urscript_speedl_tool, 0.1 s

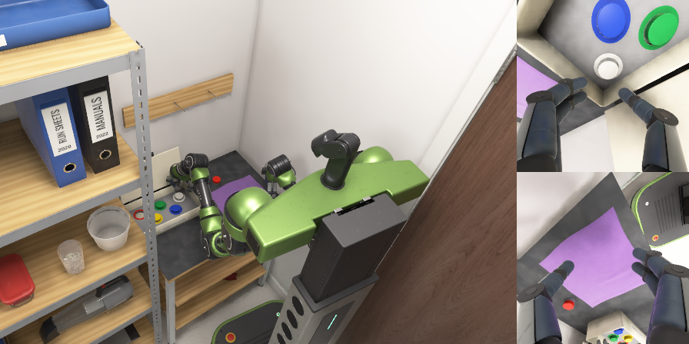R 243 1438 1264, 0 100 0, 13 0 -99, 84, tips 0 -51 146, 12 50 147, -12 50 147. L -140 1470 1259, 3 98 20, -99 0 15, 44, tips 0 31 145, 12 -30 146, -12 -30 147. Camera 2295, 10 72 68, 99 -14 0

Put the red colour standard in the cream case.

speedl(in_tool([0.000, 0.000, 0.000, 0.00, 0.00, 0.00]), a=5) # right
rq_move(84) # right
set_thumb([0.000, 0.000, 0.000]) # right
set_index([0.000, 0.000, 0.000]) # right
set_middle([0.000, 0.000, 0.000]) # right
speedl(in_tool([-0.164, -0.147, 0.031, 0.03, 0.25, 0.15]), a=5) # left
rq_move(165) # left
set_thumb([0.000, 0.000, 0.000]) # left
set_index([0.000, 0.000, 0.000]) # left
set_middle([0.000, 0.000, 0.000]) # left
